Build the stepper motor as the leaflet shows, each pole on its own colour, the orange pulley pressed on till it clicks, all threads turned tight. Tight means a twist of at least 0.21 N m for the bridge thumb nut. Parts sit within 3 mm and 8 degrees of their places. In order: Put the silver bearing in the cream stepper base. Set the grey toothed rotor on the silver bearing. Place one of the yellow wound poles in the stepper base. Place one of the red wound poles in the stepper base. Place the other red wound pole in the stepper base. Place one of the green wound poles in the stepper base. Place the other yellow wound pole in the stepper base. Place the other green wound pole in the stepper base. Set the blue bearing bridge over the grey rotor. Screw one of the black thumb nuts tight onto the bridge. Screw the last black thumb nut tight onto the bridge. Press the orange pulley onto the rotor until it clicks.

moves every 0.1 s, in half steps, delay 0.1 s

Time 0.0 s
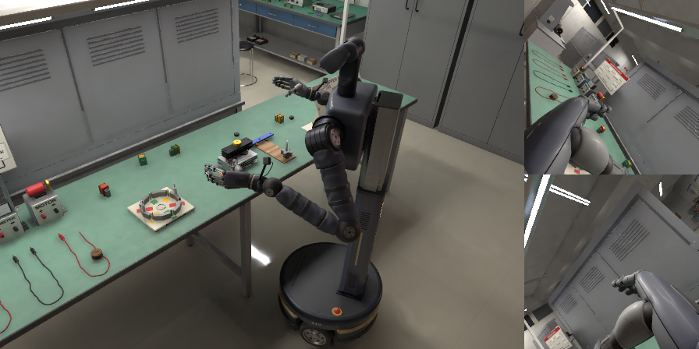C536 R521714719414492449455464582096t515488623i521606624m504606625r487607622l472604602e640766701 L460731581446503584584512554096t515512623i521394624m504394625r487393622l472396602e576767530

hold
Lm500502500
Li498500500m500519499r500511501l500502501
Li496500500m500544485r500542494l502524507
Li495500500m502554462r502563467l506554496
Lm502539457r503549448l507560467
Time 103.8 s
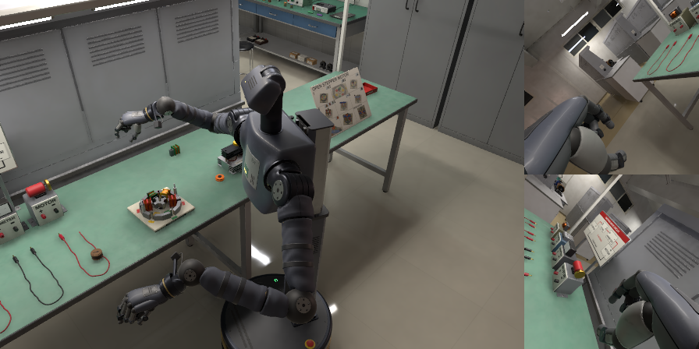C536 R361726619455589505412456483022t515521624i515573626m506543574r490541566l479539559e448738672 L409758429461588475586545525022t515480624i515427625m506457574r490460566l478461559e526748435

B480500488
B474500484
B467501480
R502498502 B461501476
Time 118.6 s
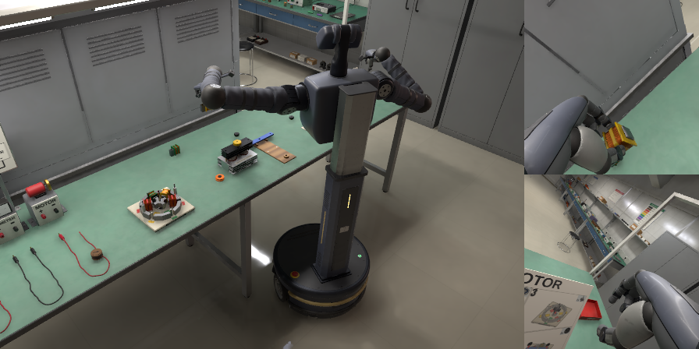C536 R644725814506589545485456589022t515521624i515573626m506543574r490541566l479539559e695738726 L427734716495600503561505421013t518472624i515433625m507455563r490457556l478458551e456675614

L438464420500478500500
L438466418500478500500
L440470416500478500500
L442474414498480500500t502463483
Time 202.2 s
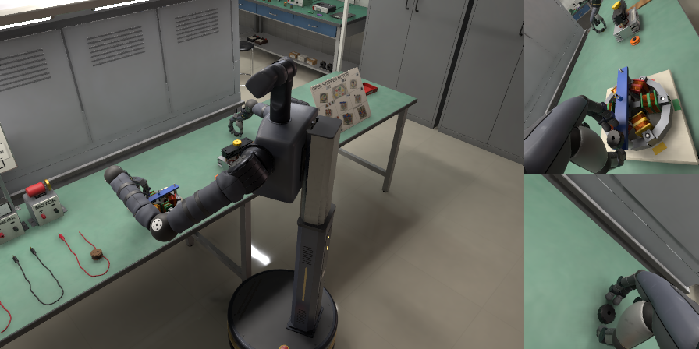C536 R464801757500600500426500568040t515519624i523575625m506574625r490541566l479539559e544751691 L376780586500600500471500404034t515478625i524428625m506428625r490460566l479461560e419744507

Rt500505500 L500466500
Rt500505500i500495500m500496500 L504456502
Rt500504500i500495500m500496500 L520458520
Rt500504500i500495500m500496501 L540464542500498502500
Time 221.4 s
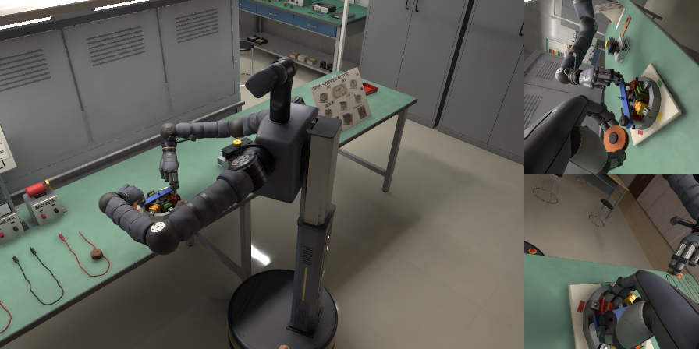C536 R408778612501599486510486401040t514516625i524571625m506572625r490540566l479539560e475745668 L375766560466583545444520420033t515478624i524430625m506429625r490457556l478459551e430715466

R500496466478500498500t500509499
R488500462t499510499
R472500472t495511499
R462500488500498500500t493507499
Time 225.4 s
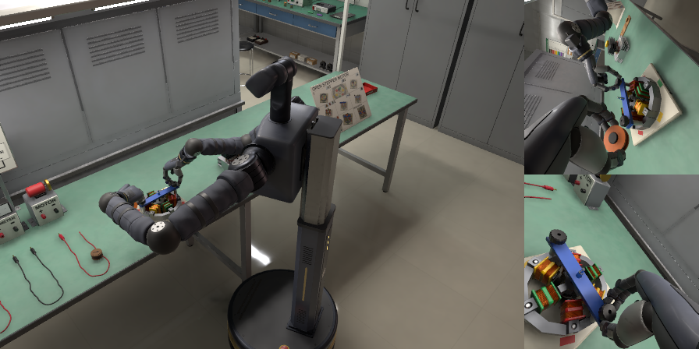C536 R404780615500600499408500540020t513528624i523564625m506563625r491540558l479540553e483760659 L375766560466583545444520420033t515478624i524430625m506429625r490457556l478459551e430716466

R500498494502522500500
hold
Rt506519494m500491496r500502499l500501499
Rt504514496i499493498m500493497r500501499
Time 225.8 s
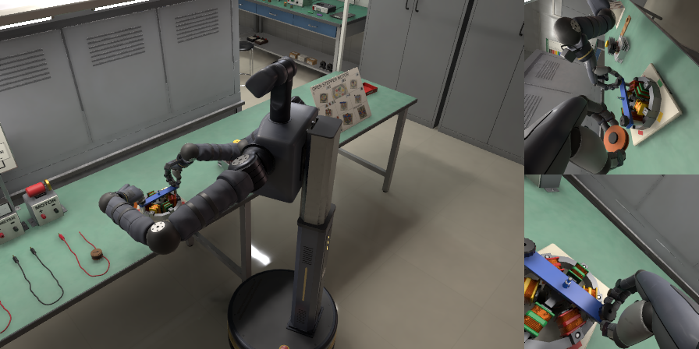C536 R405780615499600499422500563020t514528624i523565625m506563625r490541557l479541552e480761651 L375765560466583545444520420033t515478624i524430625m506429625r490457556l478459551e430715466

R498498496500496500500t501505499i500497499m500498499r500499500
R498498496500494500500t500499500i500501500m500501500l500499501
R498498496500494498500t500498500i500502500m500502500
R498498496502486498500t500497500i500503500m500503500
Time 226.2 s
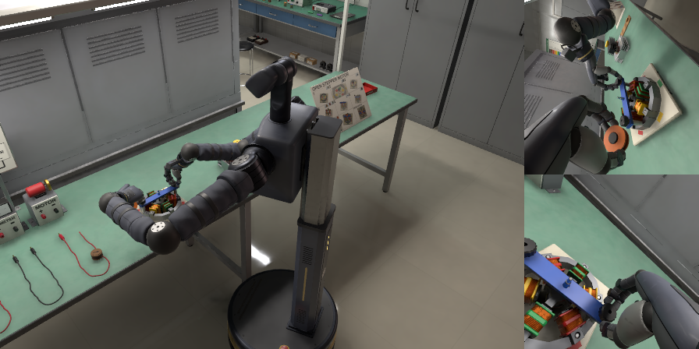C536 R405780615499600499421500562023t513527624i523566625m506564625r490541556l478541551e480761652 L375766560466583545444520420033t515478624i524430625m506429625r490457556l478459551e430715466

R500500496502450500500t500496500i500504500m500504500e512490548
R500502500500412500500t501496500m500506500r500500502l500500502
R502500502500394498500t501498500i500502500m500505500r500500505l501499503
R502498502500390498500i500501500
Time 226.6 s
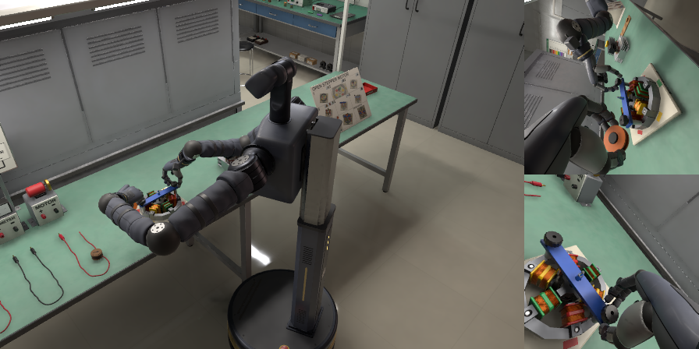C536 R404781614500600500402500520033t514522624i523570625m506570625r490540558l478541553e484757665 L375766560466583545444520420033t515478624i524430625m506429625r490457556l478459551e430716466

R502500502498390500500t501500500i500501500m501500500l501498503 L500500500
R500500502498392500500r500500502l501498503
R498498502498394500500m500499500r500500502
R498498502498400500500r500500502l500500502e470450518
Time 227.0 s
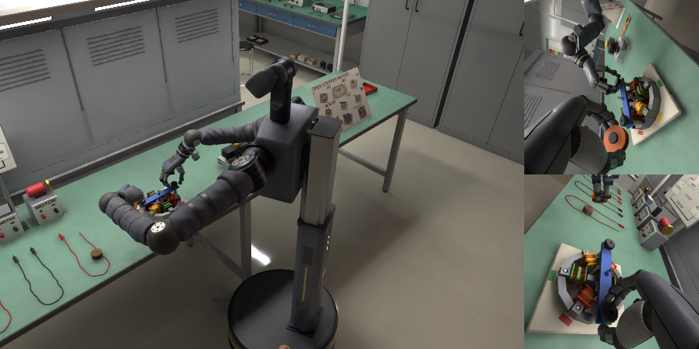C536 R405780614500600501419501442034t515522624i523571625m507572625r490540562l479538557e485748677 L375766560466583545444520420033t515478624i524430625m506429625r490457556l478459551e430716466

R498498502498434502500r500500502
R498498500498474500500r500500502
Rr500500502l500501501
R502498500500500500500
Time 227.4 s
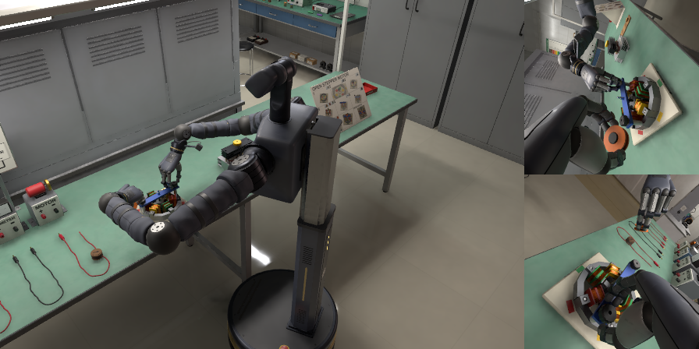C536 R404780614500600500447500415034t515522624i523571625m506571625r490540565l479538559e481744677 L375766560466583545444520420033t515478624i524430625m506429625r490457556l478459551e430716466

hold
Rt500502500i500498500m500498500
R500502500500502500500t500504500i500496500m500495500
R500502500500504500500i500496500m500495500 Lt503479495i498511498m500509498
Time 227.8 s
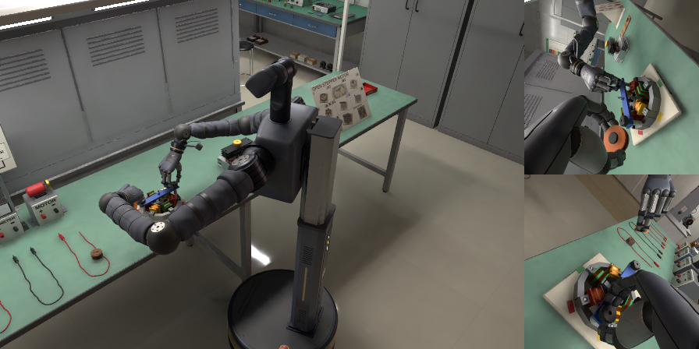C536 R404780615500600500447499415032t515523624i523570625m506570625r490540566l478539559e482744677 L375766560466583545444520420033t515478624i524430625m506429625r490457556l478459551e430716466

R500500500500504500500t500503500i500496500m500495500
R500498500500506500500t500498500i500496500m500495500
R500500500500532500500i500496500m500495500
R502500500500564500500i500496500m500499500
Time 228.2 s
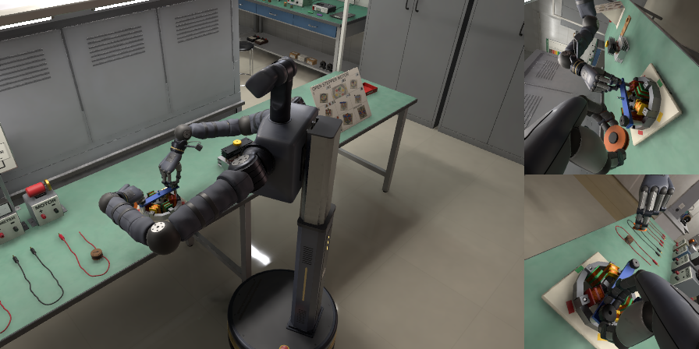C536 R404780615500600500442500419025t514524624i524565625m506564626r490540566l478539559e483745678 L375766560466583545444520420033t516477624i523429626m506429625r490457556l478459551e430716466

R502500500500578500500i500495500
R502500500500582500500t501506499i500498499m500496498
R500500502500584500500t501514498i499495498m500491497r500500497l501500498
R500500502500582500500t502520495i498492497m499487495
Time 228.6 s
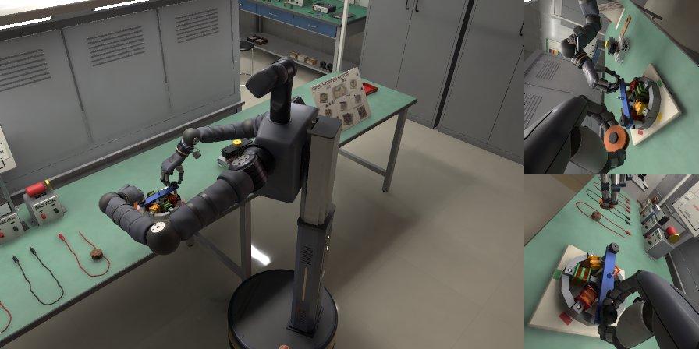C536 R404780614500600500407500464023t515526624i524562625m506565626r490540566l478539559e486751675 L375766560466583545444520420033t516477624i523429626m506429625r490457556l478459551e430716466

R500498502500556500500t501515496i499493498m499488496r500500497l501500497
Rt500511497i499494498m500490496r500500497
Rt500510497i499495498r500500497l501500498
Rt500512497i499494498r500500497l500500498
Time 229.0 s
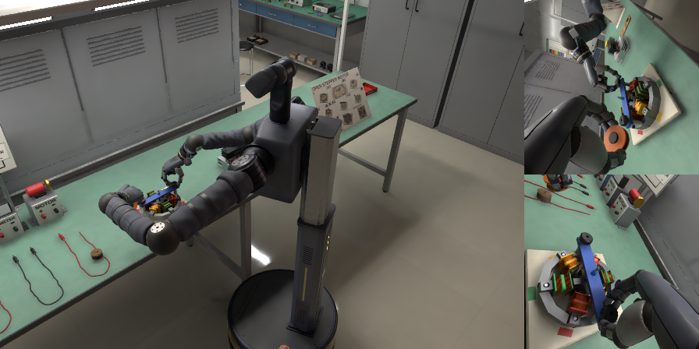C536 R404780614500600499400500496020t516528624i524562625m506564626r490540562l479539556e485754670 L375766560466583545444520420033t516477624i523429626m506429625r490457556l478459551e430716466

Rt500514496i499493498m499489496r500500497l500500498
Rt500516495m499488495l500500498
R502498502500500502500r500501498l500501498
Ri498493497 Lt501479495m500509497
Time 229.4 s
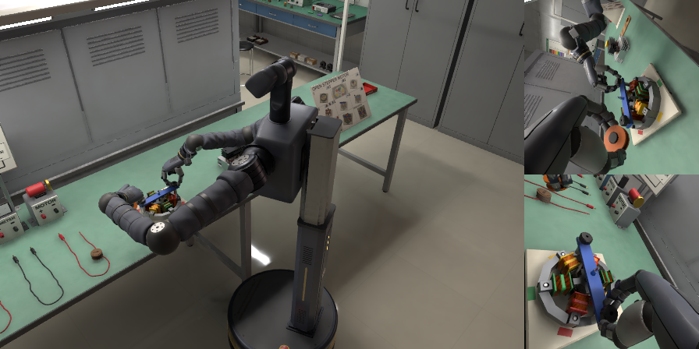C536 R404780614500600499400500497020t516528624i524562625m506564626r490540558l479540553e485754670 L375766560466583545444520420033t516477624i523429626m506429625r490457556l478459551e430716466

R500498502500500500500r500501498l500501499
hold
hold
Rr499501499l500501499
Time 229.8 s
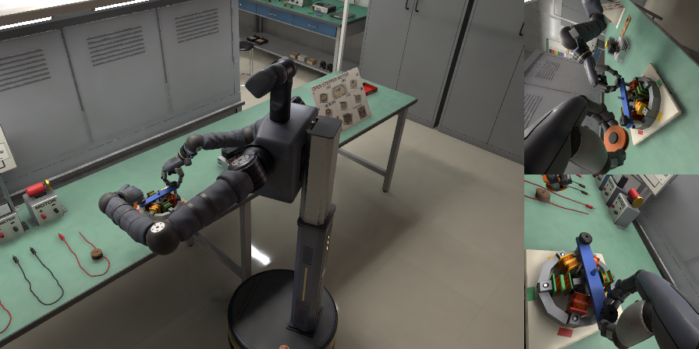C536 R404780614500600499400500497020t516528623i523562624m506564626r491541557l478541552e485754670 L375766560466583545444520420033t515477624i523429626m506429625r490457556l478459551e430716466

hold
hold
hold
hold
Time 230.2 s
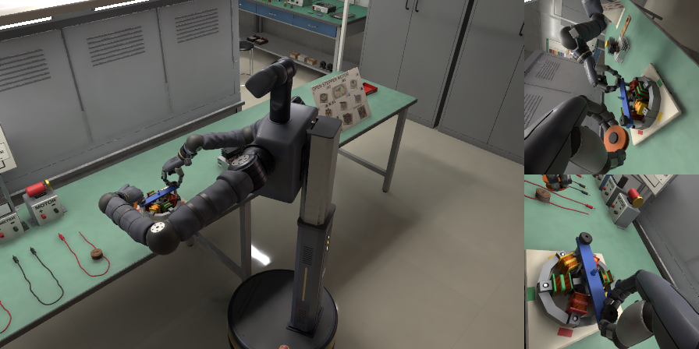C536 R404780614500600499400500497020t516528623i523562624m506564626r490542556l478542551e485754670 L375766560466583545444520420033t515477624i523429626m506429625r490457556l478459551e430716466

hold
Rt499516496i499493498r500501500
hold
hold
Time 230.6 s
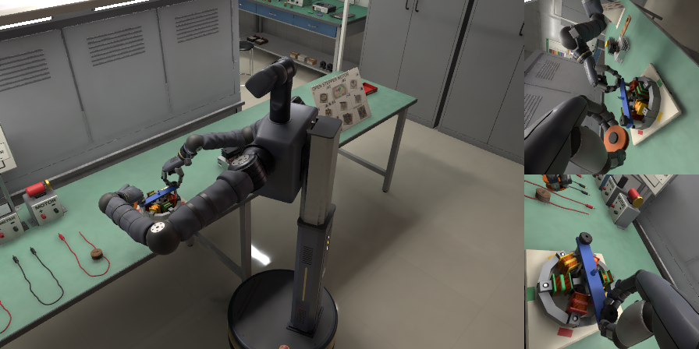C536 R404780614500600499400500497020t516528624i524562625m506564626r490542556l478542551e485754670 L375766560466583545444520420033t515477624i523429626m506429625r490457556l478459551e430716466

hold
hold
hold
R500500502500496500500t498513496i499494498m500490496
Rt499505499i500498500m500496499
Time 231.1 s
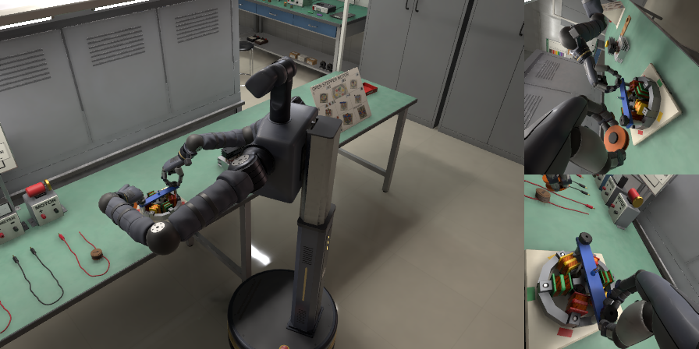C536 R404780614500600499400500497020t516528624i524562625m506564626r490543556l478542551e485754670 L375766560466583545444520420033t515477624i523429626m506429625r490457556l478459551e430716466

R502498502500496500500t500499500i500501500m500501500
R502500502500488500500t500498500i500502500m500502500
R500500502500450500500t500497500i500503500m500503500
R500500502500412500500t500496500i500504500m500504500
